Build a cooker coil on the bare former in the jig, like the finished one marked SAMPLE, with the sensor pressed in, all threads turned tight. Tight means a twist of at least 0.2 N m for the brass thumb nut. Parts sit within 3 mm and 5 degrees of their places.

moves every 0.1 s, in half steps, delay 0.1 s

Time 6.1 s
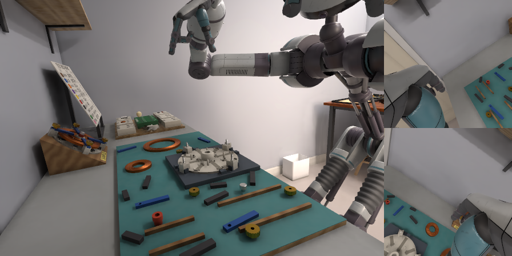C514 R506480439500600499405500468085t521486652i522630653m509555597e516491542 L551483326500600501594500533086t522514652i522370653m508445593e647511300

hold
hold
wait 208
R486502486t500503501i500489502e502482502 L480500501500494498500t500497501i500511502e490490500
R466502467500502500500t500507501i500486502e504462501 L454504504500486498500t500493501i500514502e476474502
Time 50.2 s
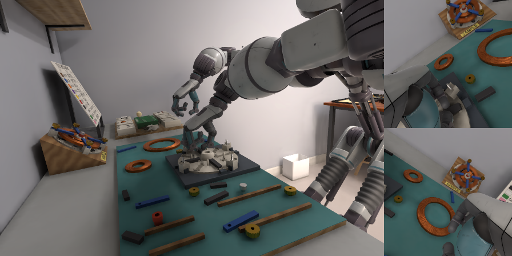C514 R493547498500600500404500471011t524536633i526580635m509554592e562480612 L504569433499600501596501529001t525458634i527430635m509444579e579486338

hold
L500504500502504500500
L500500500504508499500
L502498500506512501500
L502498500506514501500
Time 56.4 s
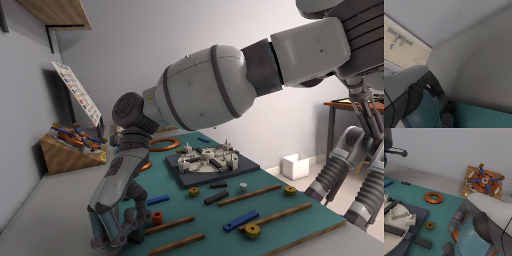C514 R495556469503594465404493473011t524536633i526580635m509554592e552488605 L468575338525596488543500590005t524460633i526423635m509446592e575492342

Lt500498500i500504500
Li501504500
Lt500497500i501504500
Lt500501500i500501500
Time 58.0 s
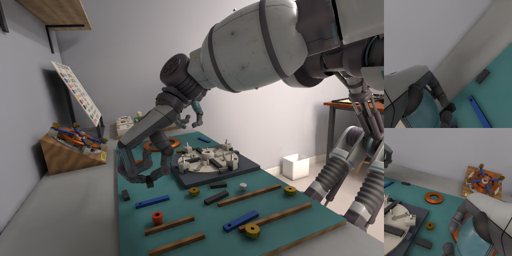C514 R495556469503594465404493473011t524536633i526580635m509554592e552488605 L475557363505596471598500518000t524457633i527428635m509446581e595478325

L524498573504582499500e545506466
L526500571504582499500e534512474
L524504569504580499500m500499499e527514479
L521500567504578499500e522508484
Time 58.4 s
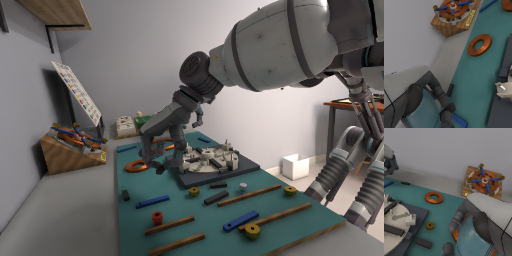C514 R496556469503594465404493473011t524536633i526580635m509554592e552488605 L480557379489596473592499461000t524457633i527428635m509445579e602479319

L521498563504576499500
L518500560504574499500
L518502560504572499500
L519502564504572497500
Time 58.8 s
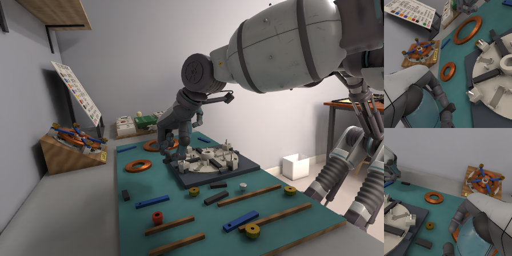C514 R496556469503594465404493473011t524536633i526580635m509554592e552488605 L484557392477596483559500420001t524457633i527428635m509444579e603484318

L519502568502574498500e470552513
L520502574502578498500e457554523
L522502582502580498500e449550533
L523502589502580498500e439542545
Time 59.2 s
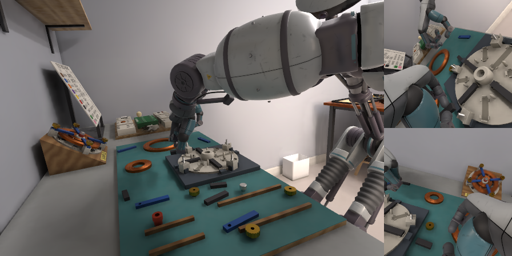C514 R495556469503594465404493473011t524536633i526580635m509554592e552488605 L488557407472596497509499400001t524457633i527428635m509444579e595494322

L523502587502574498500e439532549
L522504582502560498500e443524548
L517502566502542498500
L511500543500526498500
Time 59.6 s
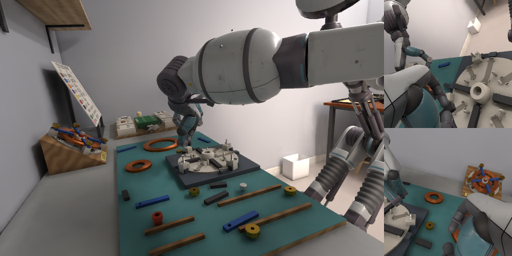C514 R495556469503594465404493473011t524536633i526580635m509554592e552488605 L493557424473596510466500406001t524457633i527428635m509444579e584499331

L506500521500512498500
hold
hold
hold
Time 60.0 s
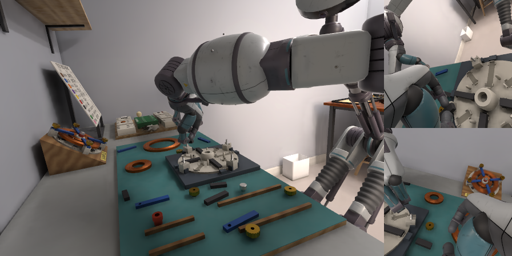C514 R495556469503594465404493473011t524536633i526580635m509554592e552488605 L494557427475596511461500408001t524457633i527428635m509444579e582500333

hold
L500520498500502500500
L499540496500504502500
L499554496500504502500e500524500
L499552496e500520500
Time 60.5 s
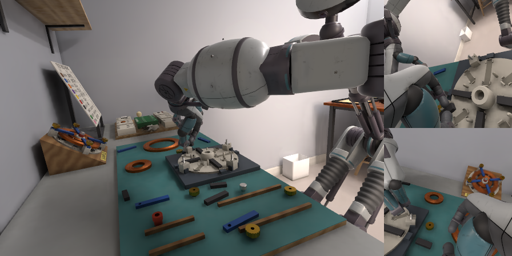C514 R495556470503594465404493473011t524536633i526580635m509554592e552488605 L494562427474596512459500409001t524457633i527428635m509444579e582504333

L500540500
L500524500
L500510500
hold
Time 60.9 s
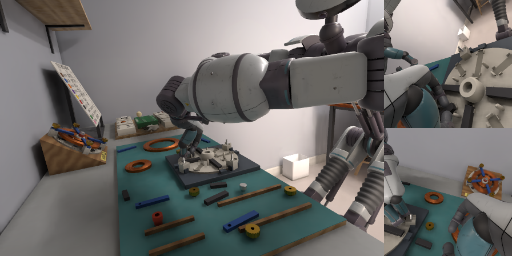C514 R495556469503594465404493473011t524536633i526580635m509554592e552488605 L494570427474596512459500409001t524457633i527428635m509444579e582507333

hold
hold
R503514483
R506528463
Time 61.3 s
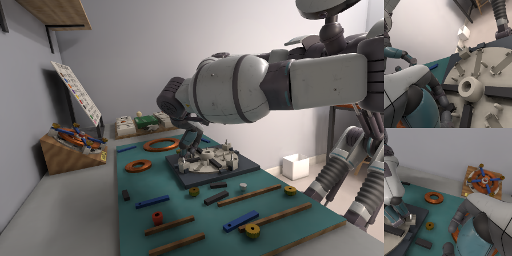C514 R495556469503594465404493473011t524536633i526580635m509554592e551488605 L494570427474596512459500409001t524457633i527428635m509444579e582507333

R507546442e448504446
R505558434e443506440
R506564448
R505564471
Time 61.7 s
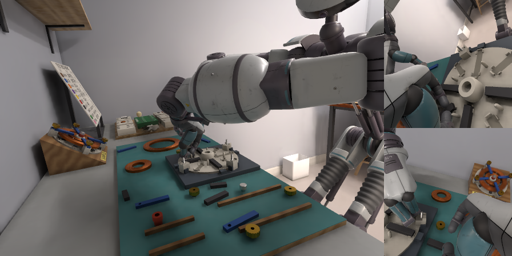C514 R497566457503594466404493473011t524536633i526580635m509554592e540490593 L494570426474596512459500409000t524457633i527428635m509444579e582507333

R502546489
R502530498
R500514500
hold
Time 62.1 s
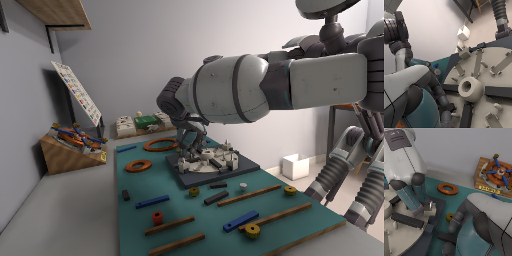C514 R497575455503594465404493473011t524536633i526580635m509554592e539494591 L494570427474596512459500409001t524457633i527428635m509444579e582507333

hold
R498500500t500501500i500499500 Lt501495498i501505498
Rt500505500i500495500 Lt500498499i500502499
Lt500501500i500499500
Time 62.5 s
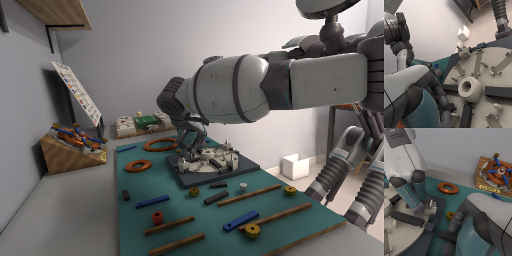C514 R497575455503594465404493473010t524536633i526580635m509554592e539494591 L494570427474596512459500409001t524457633i527428635m509444579e582507333

Ri501495500 L500496500
Ri501495500 L500480500t500501500i500499500
Rt500502500i501495500 L501460494498494498500t500501500i500499500
Ri500495500 L507444466495482495500t500503500i499496500m500501503e521456478
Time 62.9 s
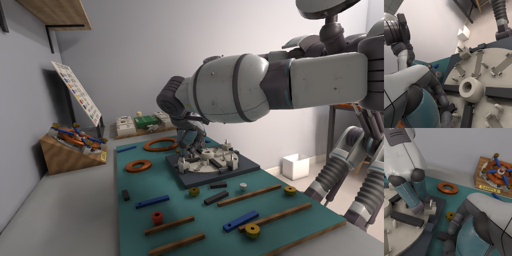C514 R497575455503594465404493473002t524541633i527573635m509554592e539494591 L494567426474596511459500409002t524458633i527427635m509444579e583505333

R500500500t500499500i500499499 L511438433492468489500t500506500i499493500m500500507e540440463
Rt500502499i500498498m500500498 L515452406489454486500t500505500m500500507e553444455
R500496498t501505498i501496497m500499496 L516474392489446484500t500503500m500500508e557460454
R500484498500498500500i501495498 L516494388490442479500m500500507e560468456
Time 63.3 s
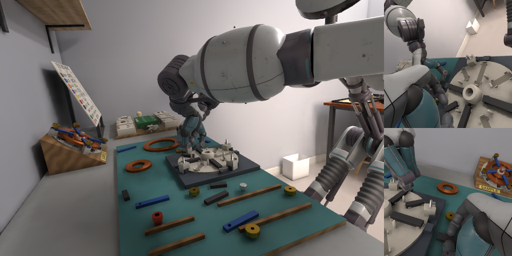C514 R497575455503594465404493473001t524541633i527571635m509554591e539494591 L496557411480598499484496401011t524463633i526420636m509445586e593494324

R499464496500496500500t501507497i501494498m500500496e505476503 L514498388492442479500m500501506e558472460
R510436484500486498500m500500496e504458499 L514498388494442479500e557472464
R523422466502474498500m500500496e498446490 L515500386496442478500e555478466
R538430437502462498500t501507497i501494497m500500496e485446468 L515498384499448480500e552486473
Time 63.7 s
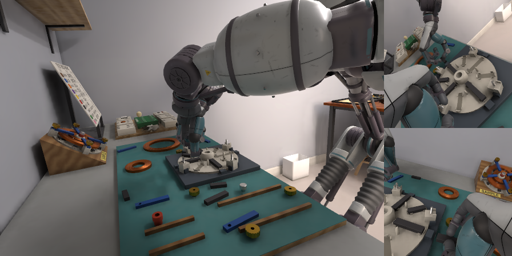C514 R498566453506594465406493466000t524541633i527571635m509554586e539487591 L500556387498599490525490404011t524464633i526420636m509446592e604488316

R549452417503454495500m500500496e469450446 L516502388501456482500e546492472
R555474404503448495500e459454426 L510500411500470488500e537492482
R559492401503446495500m500500497e455460414 L508504440499482492500e524498488
R559496401501448496500e456464404 L503500471500492498500
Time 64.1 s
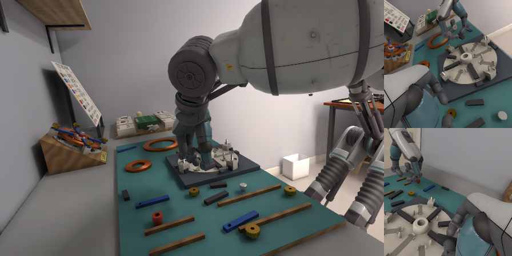C514 R509557436518594472422497437000t524541633i527571635m509554582e531477577 L503556366512599492550487414011t524464633i526420636m509446592e612488312

R561498401501452496500m500501498e457470400
R558500409501460496500e462484407
R550500421501470496500e470490416
R534500446500482498500m500501499
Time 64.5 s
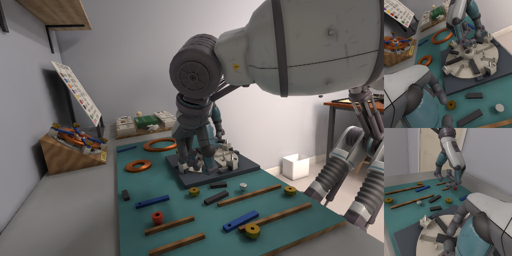C514 R521557417528594482446500416001t524541633i527571635m509555580e523473557 L503556364513599492551487415011t524464633i526420636m509446592e613488312

R521500468500490498500
R508500488
hold
R500502500498500500500
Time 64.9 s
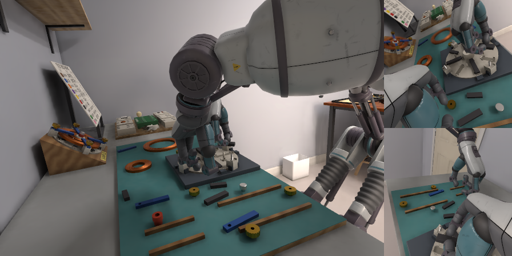C514 R525557411530594484451501413001t524541633i527571635m509555579e522473553 L503556364513599492551486415011t524464633i526420636m509446592e613488312

hold
hold
R500518502500502498500
R499538504497504494500
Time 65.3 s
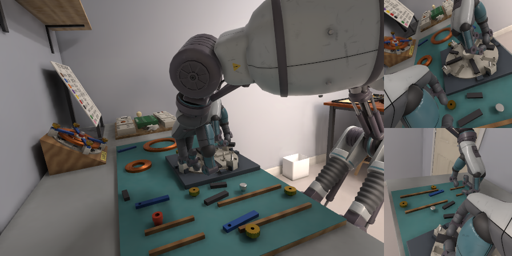C514 R525557410530594483451500413001t524541633i527571635m509555579e521474553 L503556364513599492551487415011t524464633i526420636m509446592e613488312

R499554504497504494500e494526499
R498552502e493526495
R500538498500502500500e494518491
R500524500500502500500
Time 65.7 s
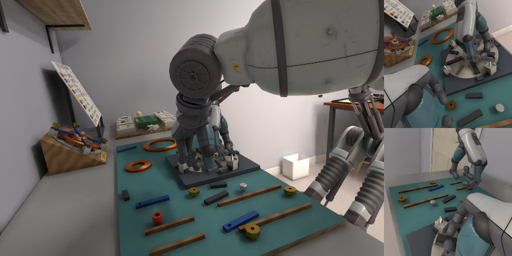C514 R525567411532593481450500414001t524541633i527571635m509556579e520479552 L503556364513599492551486415011t524464633i526420636m509446592e613488311

R500510500
hold
R500502500
hold
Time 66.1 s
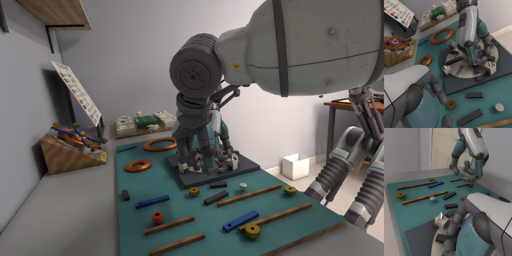C514 R525569411532593481449500414001t524542633i527571635m509556579e520480552 L503556364513599492551487415011t524464633i526420636m509446592e613488311

L502504500t500498500i500502500
L511516502t500499500i500502499
L523532506500498498500t501497499i501504498m500500498e513502494
Re500500498 L536552512t500498500i500501500m500500501
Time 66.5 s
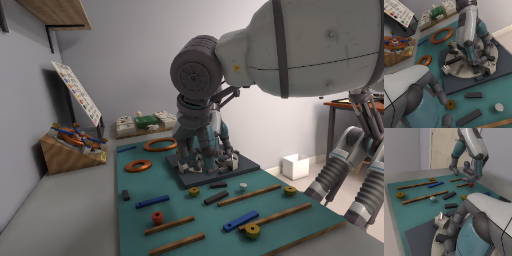C514 R525569411532593481449500414001t524542633i527571635m509556579e520480552 L505559365513599492551486415009t524463633i526421635m509446592e614489311

L539562514500498500500i500502500m500499500
L530572511500498500500t500497499i500504499m500500497e520526488
L511554502t500501500i500500501m500500501e506512497
L502540502t500501501i500498501e498514500
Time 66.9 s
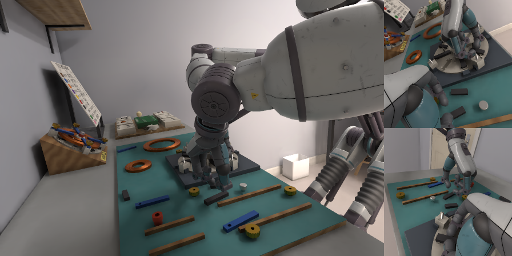C514 R525569411532593481449500414001t524542633i527571635m509556579e520480552 L511571367513599492553486416005t524460632i527425634m509446590e618493309

L500526502t500501501e496514501
L502516502i500499500e498506500
hold
hold
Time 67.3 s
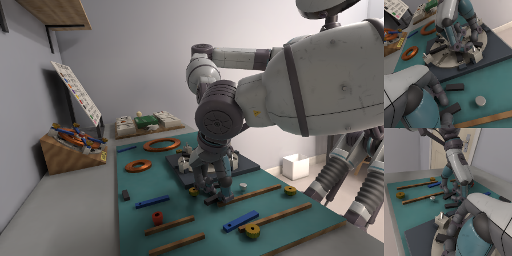C514 R525569411532593481449500414001t524542633i527571635m509556579e520480552 L512576367513599492553486416006t524461633i527422635m509446593e617494309

Lm500499500
Rt501505498i501495498 Lt500498500i500502500
Rt500502499i500498499 L498502500t500495500i500505500
Rt500499500i500501500 L498500500
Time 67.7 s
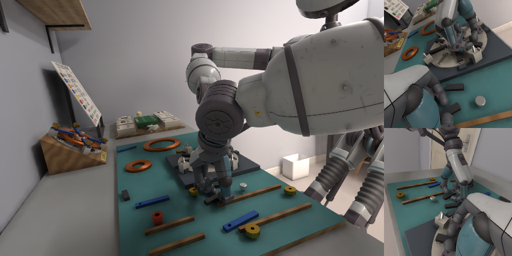C514 R525569411532593481449500414001t524542633i527571635m509556579e520480552 L512576367513599492553486416006t524460633i526423635m509445593e617494309

Lt500501500i501505500
R500496500t500498500i500502500 Lt500502500i500501500
R500480500 Lt500499499i500502499m500500499
R492462499500502500500t500497500i499505500m500499503 Lt501495498i501504498m500501496
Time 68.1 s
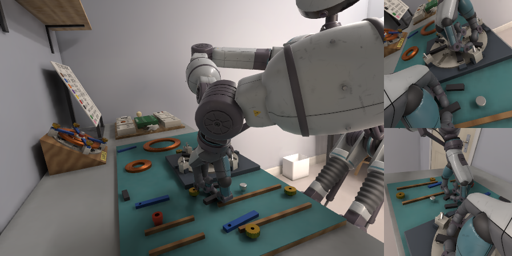C514 R525569411532593481449500414003t524540633i527572635m509556579e520479552 L511576367513599492553486416003t524459633i527427635m509445593e617494309

R462444492500508500500t500495500i499507500m500499507 Lt501493497i501505497
R430440483500516500500m500498509e505470491 L500496500m500500496
R398456474500522502500t500498501m500499509e499478480 L500482500t500494498i501506497m500500496
R382480471502526502500m500500507e493492469 L500462502500502500500m500500496
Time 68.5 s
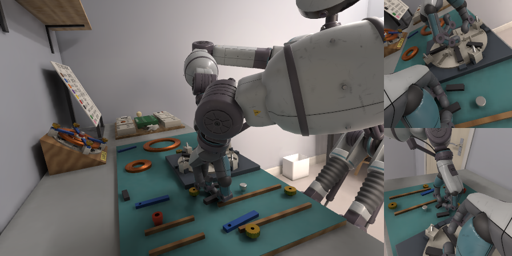C514 R515558409530593478442500418010t524536633i526579635m509554587e521474551 L511575367513599492553486416000t525457632i527428635m509446588e617494309

R373494470502530502500i500501500e491494457 L504432522502504502500m500500496
R373500470502532502500e490496451 L510420549504506501500i501507497m500500496
R372500473501532504500m500501501e489498449 L518428582507508503500
R371498471501532504500e489502445 L526454607507510503500t501493498m500500496
